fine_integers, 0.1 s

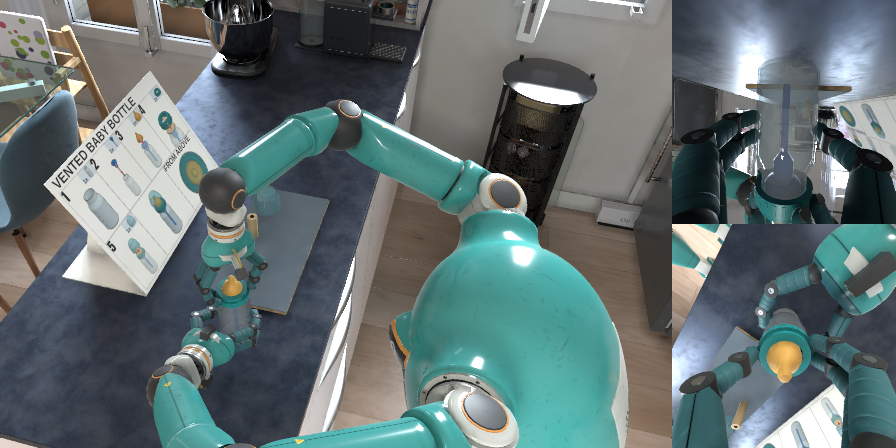R 478 52 138, 1 0 -100, 69 72 0, 52, tips 0 -35 145, 12 34 146, -12 35 147. L 478 55 66, 0 -94 -34, 100 0 1, 55, tips 0 39 145, 12 -34 146, -12 -33 147. Base. Camera 106 693 995, 20 -70 -69, -95 -32 4
47828,5208,13759,11701,29078,-1,5226,0,-3481,14516,1152,3419,14644,-1151,3492,14652,47766,5452,6571,14640,14530,-10207,5516,0,3886,14489,1152,-3395,14621,-1152,-3284,14662,0,0,0

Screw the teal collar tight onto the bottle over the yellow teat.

47916,5321,13670,18608,25283,106,3740,0,-1475,14018,1151,1752,14343,-1151,1815,14349,47772,5471,6620,14631,14517,-10187,4028,0,665,13586,1151,-718,13844,-1152,-714,13966,-16,-5,0
